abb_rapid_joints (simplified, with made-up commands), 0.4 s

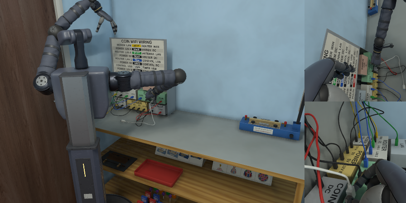R joints 95 79 -124 105 61 -6 -36, 556 -390 898, 66 -27 -71, 37 93 0, 2, tips 19 38 123, 15 63 125, 7 45 63, -10 43 56, -22 42 51. L joints 143 -3 -86 42 -46 96 156, 423 -93 1450, 15 16 -97, -13 98 15, 96, tips 15 12 123, 21 -106 124, 4 -106 125, -13 -107 122, -28 -104 102. Torso joints 701. Base. Camera -1350 -373 1599, 94 -1 -35, -2 -100 -3
T_ROB_R: MoveAbsJ [95.1,79.1,-124.4,105.1,61.3,-6.3,-36.3], v10, fine, tool0;
T_ROB_R: g_MoveTo 1.5;
T_ROB_R: Set_thumb [19.4,37.6,122.8];
T_ROB_R: Set_index [15.2,63.0,125.4];
T_ROB_R: Set_middle [7.0,45.2,62.5];
T_ROB_R: Set_ring [-10.2,43.4,55.6];
T_ROB_R: Set_little [-21.9,41.8,50.7];
T_ROB_L: MoveAbsJ [142.9,-3.4,-85.6,42.0,-46.2,96.3,156.0], v10, fine, tool0;
T_ROB_L: g_MoveTo 96.0;
T_ROB_L: Set_thumb [15.1,12.0,123.1];
T_ROB_L: Set_index [21.1,-105.7,124.2];
T_ROB_L: Set_middle [4.0,-106.2,125.3];
T_ROB_L: Set_ring [-12.5,-106.9,121.6];
T_ROB_L: Set_little [-28.1,-104.4,102.2];
Set_torso [701.1];
Set_base [0.0,0.0,0.0];

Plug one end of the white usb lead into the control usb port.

T_ROB_R: MoveAbsJ [92.2,80.3,-121.1,106.8,57.2,-7.5,-32.9], v40, fine, tool0;
T_ROB_R: g_MoveTo 0.0;
T_ROB_R: Set_thumb [19.4,47.5,119.8];
T_ROB_R: Set_index [17.2,50.3,121.4];
T_ROB_R: Set_middle [6.9,45.3,61.9];
T_ROB_R: Set_ring [-10.3,43.0,55.6];
T_ROB_R: Set_little [-21.4,41.5,51.0];
T_ROB_L: Set_thumb [15.0,12.0,123.1];
T_ROB_L: Set_index [21.1,-105.6,124.2];
